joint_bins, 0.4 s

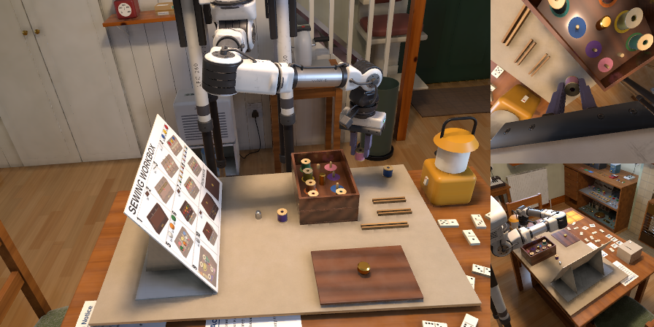R joints 10 94 -100 117 89 -79 -43, 532 325 150, 0 1 -100, -50 -86 -1, 25. Torso joints 690. Base. Camera 1497 55 789, -83 -5 -56, 1 100 -9

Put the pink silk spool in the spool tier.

154 134 127 168 125 132 141 49 128 128 128 128
